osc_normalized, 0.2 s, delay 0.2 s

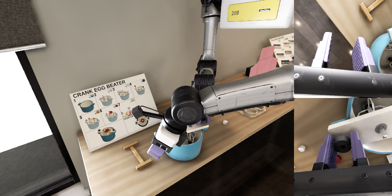R 367 28 129, -1 0 -100, 93 -37 0, 26. L 662 129 209, 33 -37 -87, -75 -67 0, 38. Base. Camera 837 458 555, -40 -81 -44, -87 49 -11

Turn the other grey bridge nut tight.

[-0.004, 0.001, -0.005, 0.000, 0.000, -0.049, 0.18, 0.000, 0.000, 0.000, 0.000, 0.000, 0.000, 0.19, 0.000, 0.000, 0.000]
